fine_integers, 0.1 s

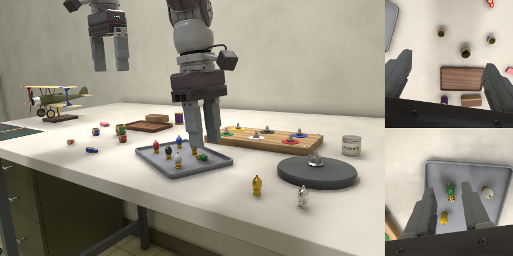R 494 -61 50, 0 -10 -99, -100 3 -1, 35. L 485 234 188, 0 0 -100, 0 100 0, 94. Camera 103 -427 188, 68 70 -21, 71 -71 -4
49381,-6065,5026,21333,-22077,1159,3520,48491,23438,18836,-1,-31393,7,9400

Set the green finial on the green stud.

49262,-5713,4942,22298,-23097,-887,3520,48479,23475,18831,0,-31405,-1,9400
